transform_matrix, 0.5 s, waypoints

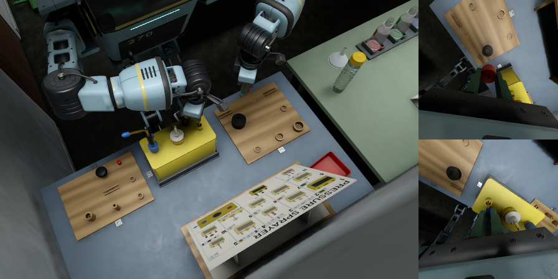R 471 -18 272, -1 1 -100, 70 -72 -1, 11. L 460 164 292, 0 0 -100, 73 -68 0, 31. Base. Camera 895 -215 1141, -35 20 -92, 49 87 0
right matrix: 0.718 0.696 -0.009 0.471 0.697 -0.717 0.012 -0.018 0.002 -0.015 -1.000 0.272; gripper: 0.011
left matrix: 0.682 0.731 -0.004 0.460 0.731 -0.682 -0.004 0.164 -0.006 0.000 -1.000 0.292; gripper: 0.031
base: 0.000 0.000 0.000

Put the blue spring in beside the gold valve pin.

right matrix: 0.718 0.696 -0.009 0.471 0.697 -0.717 0.012 -0.017 0.002 -0.014 -1.000 0.268; gripper: 0.009
left gripper: 0.023
